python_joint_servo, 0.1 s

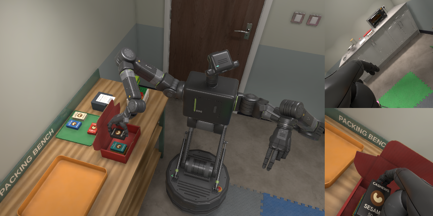R joints -5 126 8 128 83 -85 138, 368 -462 195, 18 2 -98, 4 -100 -1, 79, tips 15 -3 124, 24 91 126, 6 91 125, -10 43 56, -22 41 51. L joints 108 67 -53 109 84 -93 32, 445 281 418, 21 -1 -98, -97 15 -21, 96, tips 15 12 123, 24 -106 124, 6 -106 125, -10 -40 66, -21 -39 60. Torso joints 254. Base. Camera 1175 45 1311, -68 -21 -70, -32 95 2
right.servo_j([-0.081, 2.208, 0.141, 2.240, 1.440, -1.485, 2.412])
right.gripper.move(0.079)
right.move_thumb(0.015, -0.003, 0.124)
right.move_index(0.024, 0.091, 0.126)
right.move_middle(0.006, 0.091, 0.125)
right.move_ring(-0.010, 0.043, 0.056)
right.move_little(-0.022, 0.041, 0.051)
left.servo_j([1.886, 1.173, -0.927, 1.896, 1.473, -1.630, 0.553])
left.gripper.move(0.096)
left.move_thumb(0.015, 0.012, 0.123)
left.move_index(0.024, -0.106, 0.124)
left.move_middle(0.006, -0.106, 0.125)
left.move_ring(-0.010, -0.040, 0.066)
left.move_little(-0.021, -0.039, 0.060)
torso.move(0.254)
base.move(0.000, 0.000, 0.000)

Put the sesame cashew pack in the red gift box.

right.servo_j([-0.182, 2.144, 0.066, 2.283, 1.268, -1.432, 2.534])
right.gripper.move(0.065)
right.move_thumb(0.015, 0.008, 0.126)
right.move_index(0.023, 0.084, 0.125)
right.move_middle(0.006, 0.085, 0.125)
right.move_little(-0.021, 0.041, 0.052)
left.servo_j([1.882, 1.177, -0.927, 1.897, 1.473, -1.626, 0.552])
